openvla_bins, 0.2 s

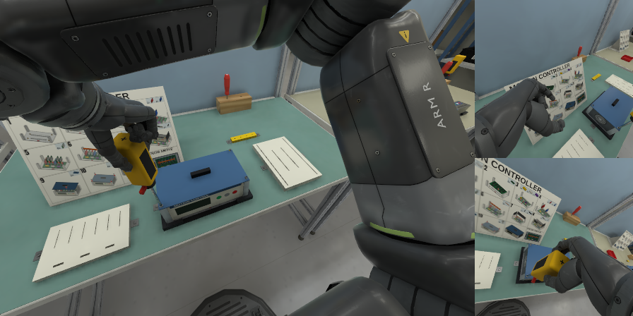R -192 -6 317, -4 71 70, 4 -70 71, 36, tips 16 21 124, 24 73 125, 6 72 125, -10 43 56, -22 42 51. L -493 -67 330, 62 53 57, 5 70 -71, 30, tips 15 -15 124, 15 -78 126, 6 -44 74, -10 -40 66, -22 -38 59. Base. Camera 501, 3 -71 -70

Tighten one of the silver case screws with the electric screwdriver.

128 129 128 128 128 128 57 128 128 128 128 128 128 128 128 128 128 128 128 128 128 128 128 128 128 128 128 128 81 128 128 128 128 128 128 128 128 128 128 128 128 128 128 128 128 128 128
